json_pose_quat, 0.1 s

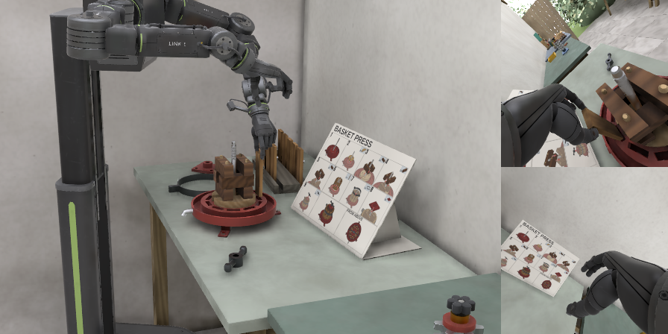R 492 -330 450, 20 19 -96, 89 38 26, 59, tips 12 4 105, 20 75 105, 6 75 106, -9 34 55, -18 33 50. L 432 27 199, 0 0 -100, -41 91 0, 21, tips 13 -16 104, 13 -62 105, 5 -38 53, -8 -35 48, -18 -34 43. Base. Camera 625 -2109 847, -10 95 -31, 99 11 1
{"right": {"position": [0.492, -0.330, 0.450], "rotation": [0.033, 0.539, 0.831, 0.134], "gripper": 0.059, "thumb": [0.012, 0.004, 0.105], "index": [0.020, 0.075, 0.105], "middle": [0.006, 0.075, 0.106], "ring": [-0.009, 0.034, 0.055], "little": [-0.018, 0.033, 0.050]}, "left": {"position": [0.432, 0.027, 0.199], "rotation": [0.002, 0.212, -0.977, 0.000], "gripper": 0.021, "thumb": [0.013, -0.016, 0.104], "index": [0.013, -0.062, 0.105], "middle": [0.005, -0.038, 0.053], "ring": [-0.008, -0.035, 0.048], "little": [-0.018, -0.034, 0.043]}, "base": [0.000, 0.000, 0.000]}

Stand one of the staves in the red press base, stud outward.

{"right": {"little": [-0.018, 0.033, 0.049]}, "left": {"rotation": [0.002, 0.216, -0.976, -0.001], "gripper": 0.006, "thumb": [0.014, -0.029, 0.102], "index": [0.014, -0.051, 0.103], "middle": [0.005, -0.038, 0.052], "little": [-0.018, -0.034, 0.044]}}
